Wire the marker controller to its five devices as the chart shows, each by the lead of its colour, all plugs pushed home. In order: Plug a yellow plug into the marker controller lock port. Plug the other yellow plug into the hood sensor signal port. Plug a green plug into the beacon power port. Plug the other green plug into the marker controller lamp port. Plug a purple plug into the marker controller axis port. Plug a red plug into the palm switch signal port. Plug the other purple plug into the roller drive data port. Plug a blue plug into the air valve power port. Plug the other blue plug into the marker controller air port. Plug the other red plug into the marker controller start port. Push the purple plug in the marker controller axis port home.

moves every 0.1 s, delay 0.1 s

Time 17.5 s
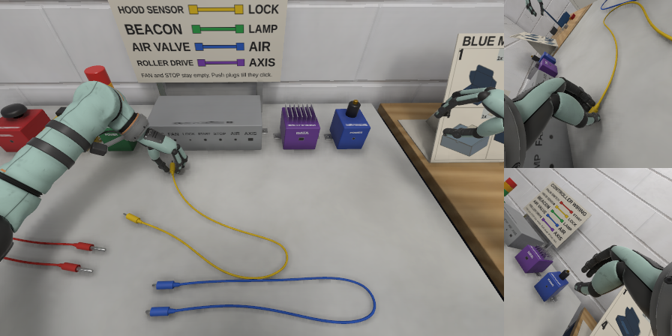C546 R585559338472577558467436569020t513523605i518556605m503556605e622584241 L448604352500600500400500500015t512475605i517447605m503447605e400572288 E500534

hold
L499499499
L499499500
L500500501
L500500502
L499499502
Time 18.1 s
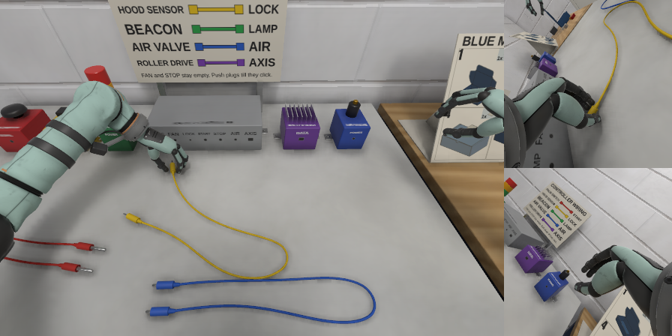C546 R585559338472577558467436569020t513523605i518556605m503556605e622584241 L448604353500600500400500500018t512476605i517445606m503446605e401572288 E500534

L499499501
Lt501500500
hold
Lt500496500i500504500m501503500
Lt500494500i500506500m501505500
Lt500494500i500506500m500505500
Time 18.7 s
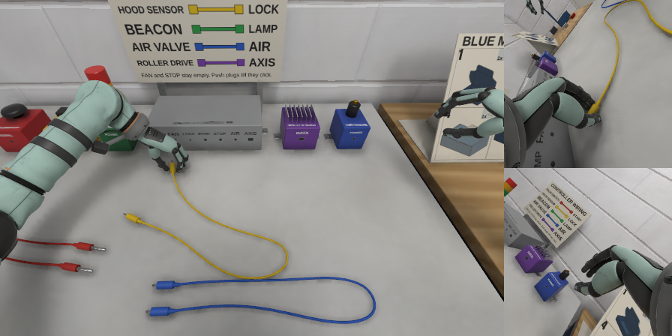C546 R585559338472577558467436569020t513523605i518556605m503556605e622584241 L448604354500600500400500500017t513476605i517446606m503446605e401571289 E500534

Li500505500m500505500
Lt500499499i500501499m500505500
Lm500505500
Lt501493498i500506498m500501499
Lt501487497i500509498m500501498
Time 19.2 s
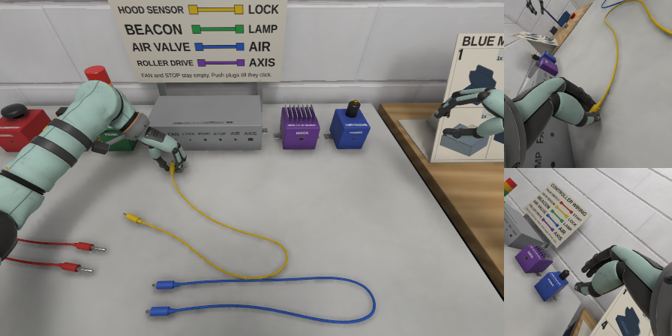C546 R585559338472577558467436569020t513523605i518556605m503556605e622584241 L448604354500600500400500500010t513474605i518449606m504453606e401571289 E500534

Lt501483495i499511497m500502498
Li499510497m500504498
hold
hold
L500487499
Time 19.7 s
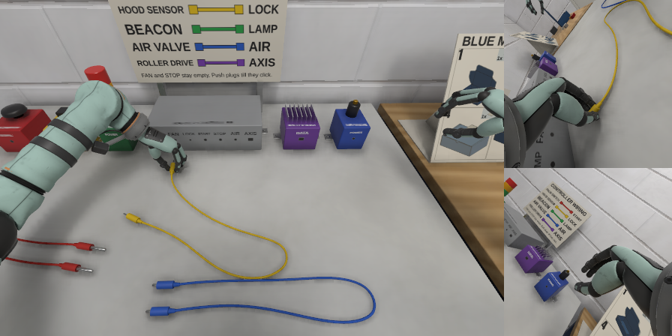C546 R585559338472577558467436569020t513523605i518556605m503556605e622584241 L448604354500600500400500500008t512472605i517451606m503452605e401571289 E500534

L502475500
L508475503
L515482506
L520491508
L521498509
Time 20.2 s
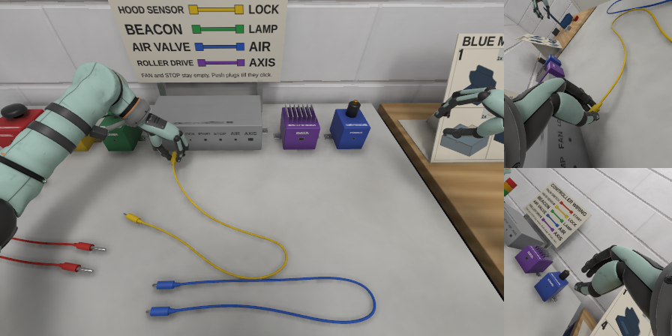C546 R585559338472577558467436569020t513523605i518556605m503556605e622584241 L451596355500600500400500500008t512472605i518451606m503452605e404566292 E500534

L515500511
L508499511501500500500
L503499506
hold
Lt503485496
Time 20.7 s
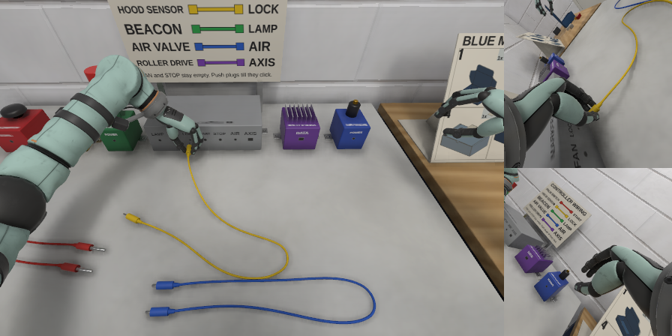C546 R585559338472577558467436569020t513523605i518556605m503556605e622584241 L459596361500600500400500500008t512472605i518451606m503452605e412564296 E500534

hold
L499499500500501500500
L497498505498504500500
L495498508495507500500
L497499507496506500500
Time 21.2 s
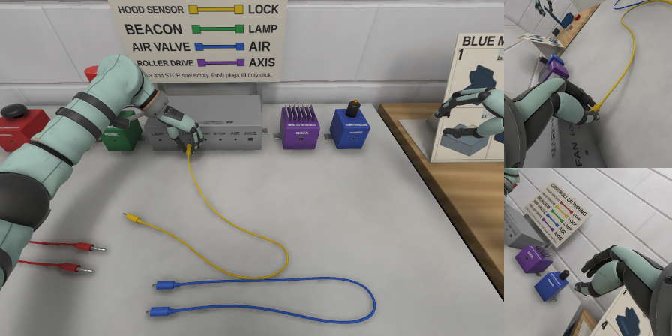C546 R585559338472577558467436569020t513523605i518556605m503556605e622584241 L458596362500600499400500503008t512472605i518451606m503452605e415563298 E500534

L499499506
L499498505
L499498503
hold
hold
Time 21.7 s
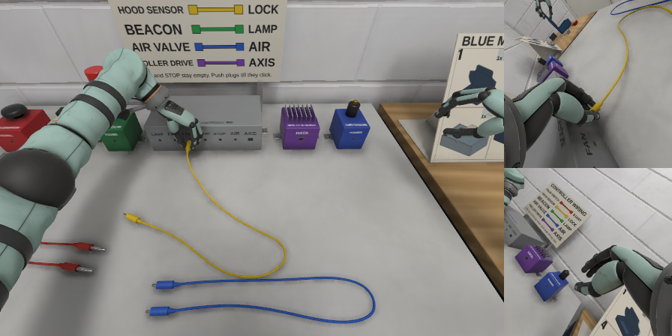C546 R585559338472577558467436569020t513523605i518556605m503556605e622584241 L457596366500600495400501508007t513471605i518451606m503451605e425557302 E500534

L498499500
hold
L499498499
Lt500483494i499513495m501506497
Lt501475488i499519491m501509495
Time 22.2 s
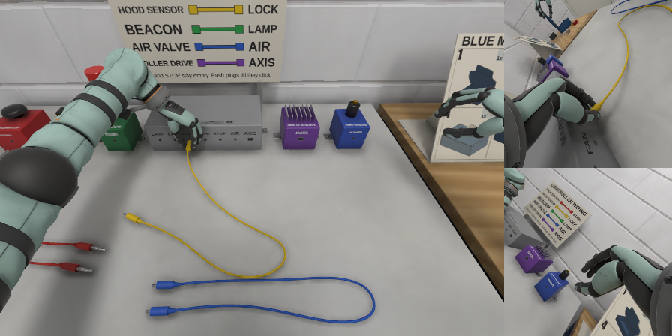C546 R585559338472577558467436569020t513523605i518556605m503556605e622584241 L458596367500600495400500508007t514471605i518450606m503451605e425556302 E500534

L498498500t502471485i499522489m501511494
Li500521490
L498499500t502471486
L498499501
L498498503
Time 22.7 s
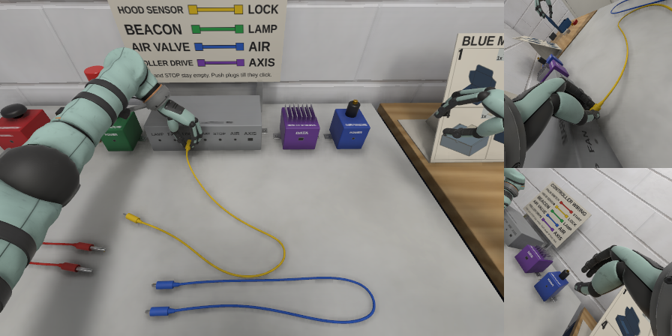C546 R585559338472577558467436569020t513523605i518556605m503556605e622584241 L457596367500600495400500508006t514471605i516452606m505452605e426555302 E500534

L498498503
L498499502e522483503
Le518486502
hold
hold
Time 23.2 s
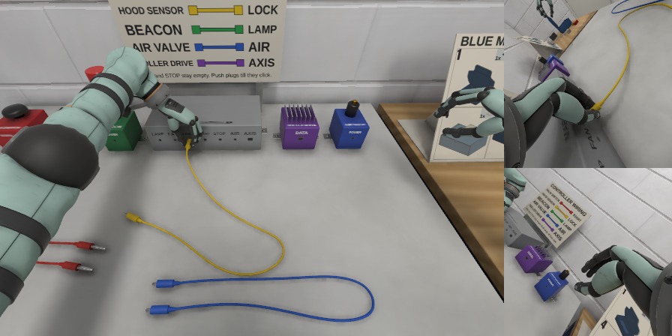C546 R585559338472577558467436569020t513523605i518556605m503556605e621584242 L457596369500600495400501508006t515470605i516451606m505452605e436548305 E500534

hold
Lt500471486
hold
hold
hold
Le494505499
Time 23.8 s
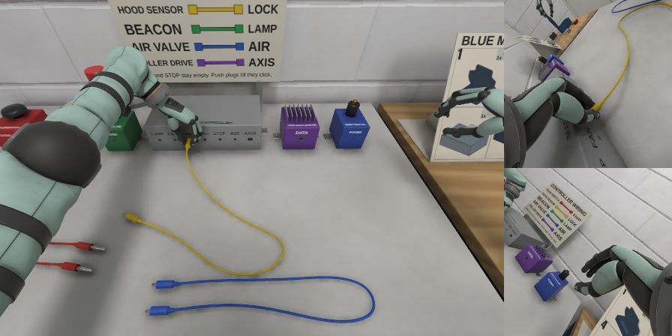C546 R585559338472577558467436569020t513523605i518556605m503556605e621584241 L457596369500600495400501508006t514470605i516451606m505452605e437547304 E500534

hold
hold
Lt499471486
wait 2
L498498498t499485494i500511496m499506497e494505499
L499498497t501500500i500501500m500501500
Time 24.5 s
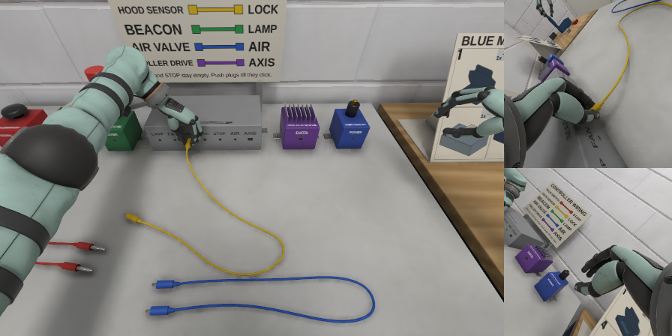C546 R585559338472577558467436569020t513523605i518556605m503556605e621584242 L457596369500600495400500508006t514470605i516451606m505451605e435549304 E500534

Lt500501500i500499500m500499500
L499498497t500501500i500498500m501498500
Lt500501500m500498500
Lt500502500i500498500m500498500
Lt499507499i500494499m500494499
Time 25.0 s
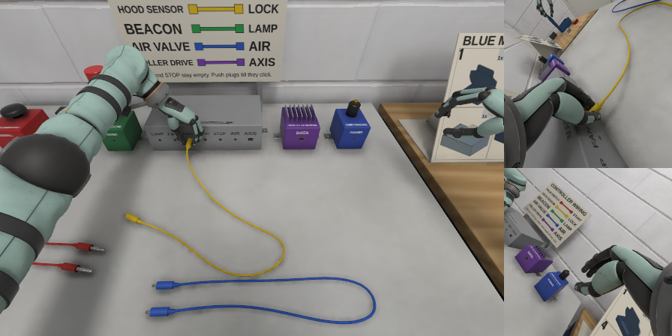C546 R585559338472577558467436569020t513523605i518556605m503556605e622584241 L457596369500600495400500508012t514473605i516449606m505449605e431552303 E500534

Lt499505499i501495499m499496499
Lm499497500
Lt499500500i501499500
L499492495
L499481491
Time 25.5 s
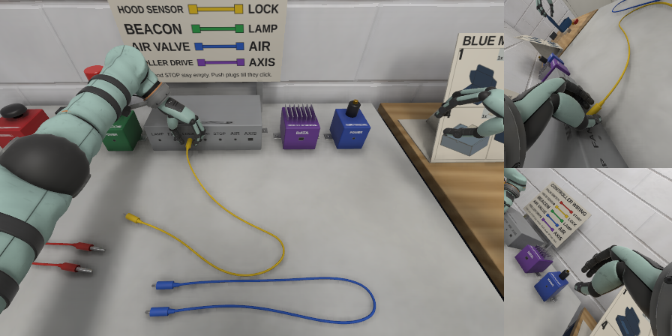C546 R585559338472577558467436569020t513523605i518556605m503556605e622584241 L457595368500600495400500508021t513478604i517444605m504444605e431552303 E500534

L499476483500499500500
L497478471500497500500
L494482463500493500500
L489488461500485499500
L486494463500478499500m499500500
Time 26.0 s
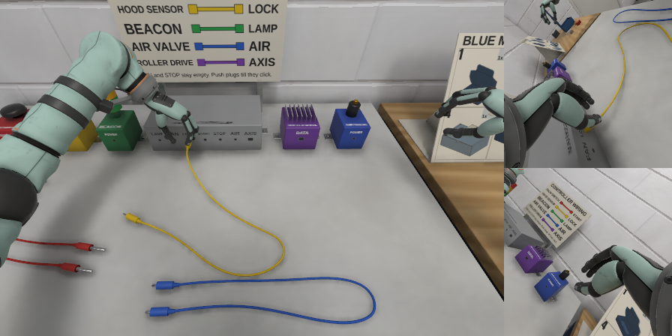C546 R585559338472577558467436569020t513523605i518556605m503556605e622584241 L456585356499600497400499499021t513477604i517444605m504444605e411561297 E500534

L485498466500475499500
L484499468500475499500
L484500469500475499500
L485500469500474499500
L485499470500474499500
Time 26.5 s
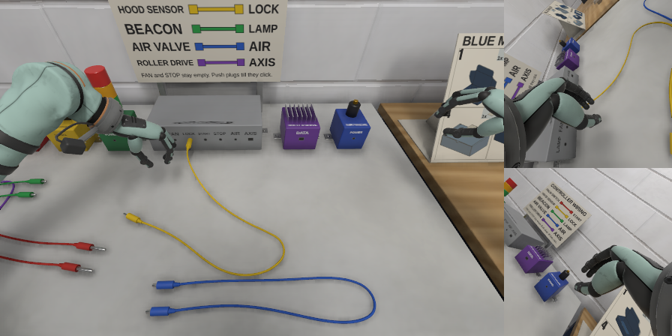C546 R585559338472577558467436569020t513523605i518556605m503556605e622584241 L448585338500600498412499453021t513477604i517444605m503444605e386566278 E500534

L484499470500475500500
L485499470501475500500
L485500470501475500500
L485500470500475500500
L488499473499478500500
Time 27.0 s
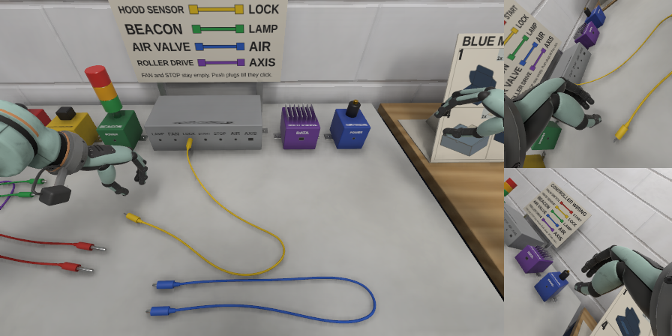C546 R585559338472577558467436569020t513523605i518556605m503556605e622584241 L439585322500600501444501417021t513477604i517444605m503444605e371559259 E500534

L494499485499488500500
L498499496
hold
hold
R500500499e504495498 L499500499e500497501
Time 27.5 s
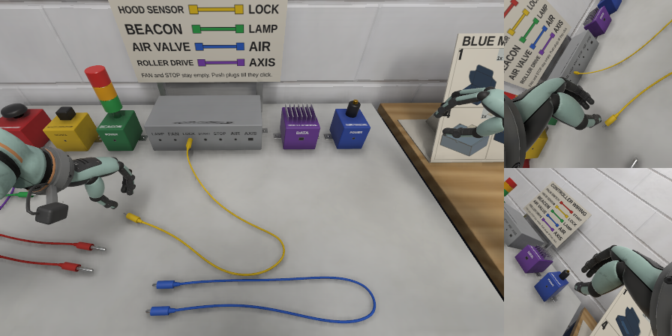C546 R585559338472577558467436569020t513523605i518556605m503556605e622584241 L437585317500600500458500409021t513477604i517444605m503444605e367553253 E500534

R500507499e515483489 L499506499e499489501
R500515500499500500500e522476484 L500514499e498488501
R500515500e519477486 L500516499e499493502
R500509499501500500500e513480489 L499510499500500500500e500495501
R500500497e508481492 L499500498e500494500
